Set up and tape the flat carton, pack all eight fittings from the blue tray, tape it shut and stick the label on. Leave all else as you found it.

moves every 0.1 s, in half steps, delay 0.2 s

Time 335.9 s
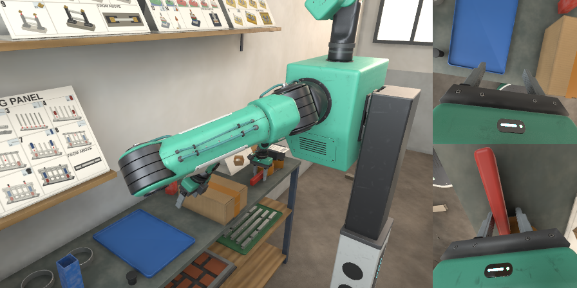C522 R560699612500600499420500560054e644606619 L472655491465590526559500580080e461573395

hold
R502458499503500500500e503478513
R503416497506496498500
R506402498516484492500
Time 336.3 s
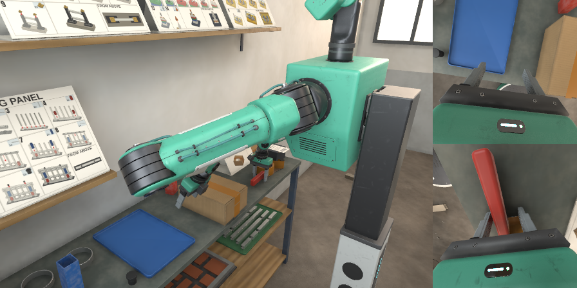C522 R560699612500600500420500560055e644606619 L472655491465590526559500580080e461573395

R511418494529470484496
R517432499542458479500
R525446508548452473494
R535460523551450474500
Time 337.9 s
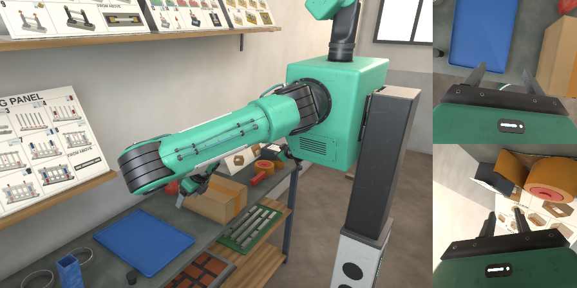C522 R588668635477534591428557461040e653587627 L472655491465590526559500580080e461572395

R541492531537450460500e568468485
R546498534537450460500e566468482
R550504539536452462496e559466483
R555516545535454464500
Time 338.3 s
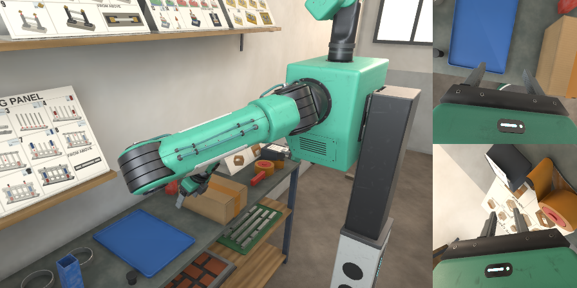C522 R597666642453520586465585461036e665581625 L472655491465590526560500580080e461572395

R559526553530456465500e535480486
R563534557529458466500e525488490
R564534556529462469500
R540520537518476480500 L502498499
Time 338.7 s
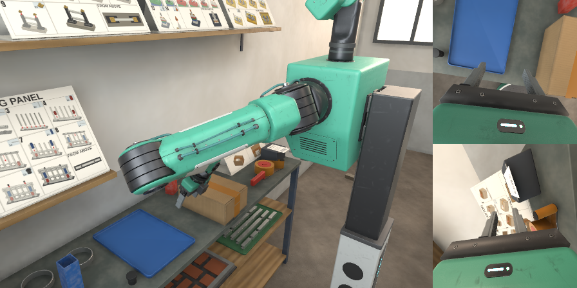C522 R608670652431516571500597478032e675575622 L472655491465590526559500580080e461572395

R515506511506490492497
R500498497500500500497
R499496496500502500500
hold
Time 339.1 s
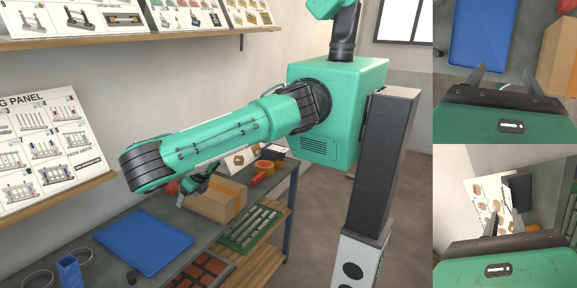C522 R615675659423518561514598490029e677574621 L472655491465590526559500580080e461572395

hold
hold
R487510513
R472522526500498503500
R464526529
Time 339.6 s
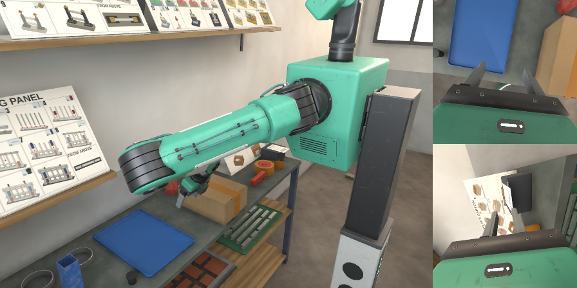C522 R615674659423518562514598489029e677574621 L472655491465590526560500580080e461572395

R468520527
R469512525
R472506520
R483502511
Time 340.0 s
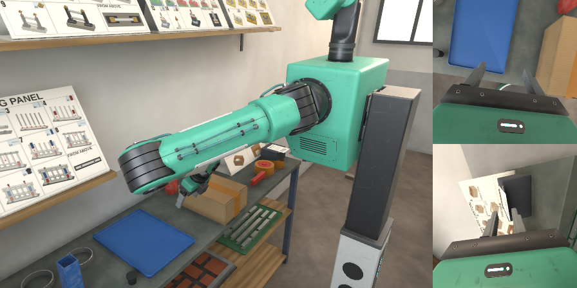C522 R609679665422517561513599489029e671580623 L472655491465590526559500580080e461572395

hold
R500498500
R502498499500500500471
hold
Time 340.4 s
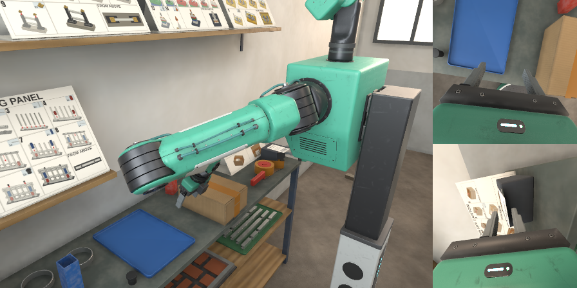C522 R605681668423517561513599489029e669582623 L472655491465590526560500580080e461572395

R500498497
hold
R500498497
R505488493
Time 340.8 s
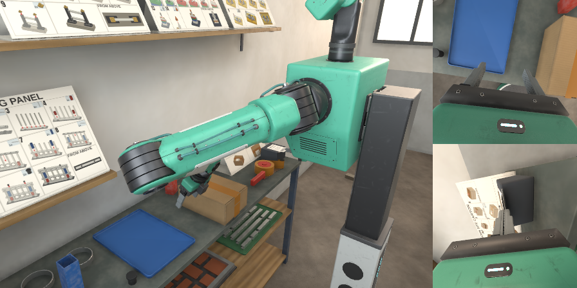C522 R605680668422517561513599489000e669582623 L472655491465590526559500580080e461572395

R510474490
R514466486
R515460487
R519456485500500500500
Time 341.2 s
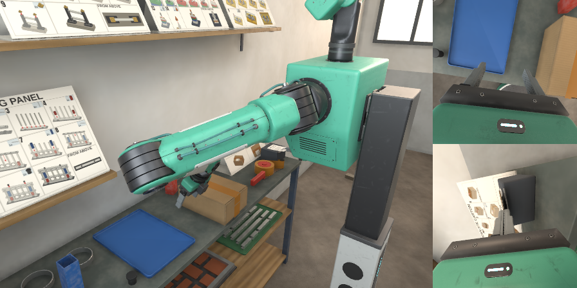C522 R606677667423517561513599489000e672578623 L472655492465590526560500580080e461572395

R523452481
R526448478
R525450480
R514468486
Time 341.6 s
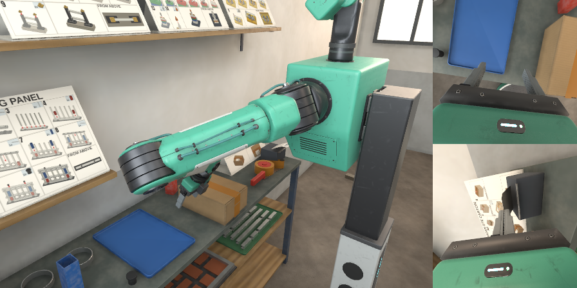C522 R610668664423517561513598489000e680569620 L472655491465590526559500580080e461572395

R505486493
hold
hold
R471496467
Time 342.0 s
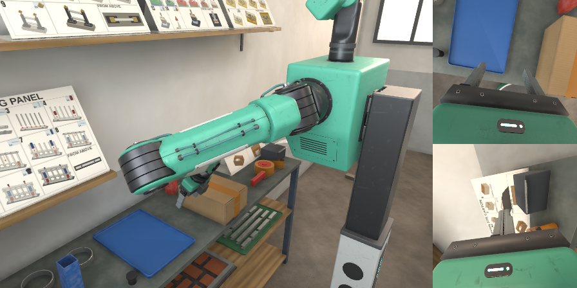C522 R613663661423517561513598489000e683566619 L472655491465590526559500580080e461572395

R440494433
R424492417499500498500e480512511
R424490417e475514513
R424490420499498498500
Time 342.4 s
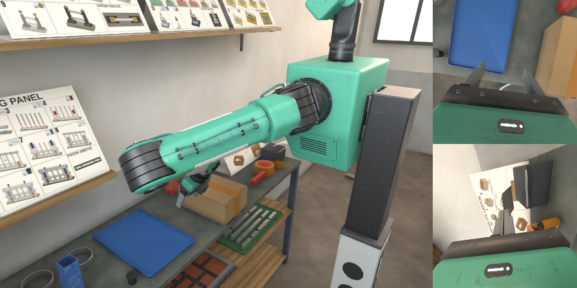C522 R607663655423517561513599489000e682567619 L472655492465590526559500580080e461572395

R426492419
R427492418
R426492419
R426492419499498498500e449538516
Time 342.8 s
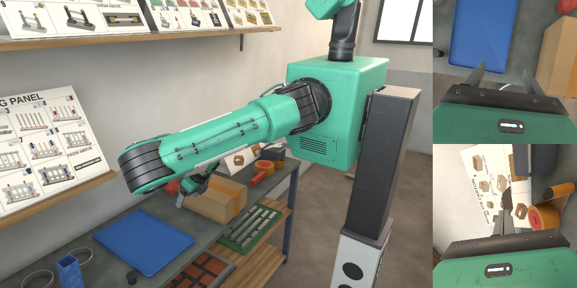C522 R591661639423519561515598488000e677571622 L472655491465590526559500580080e461572395

R426490419
R424490420
R426492419499500498500
R427492420e429554504
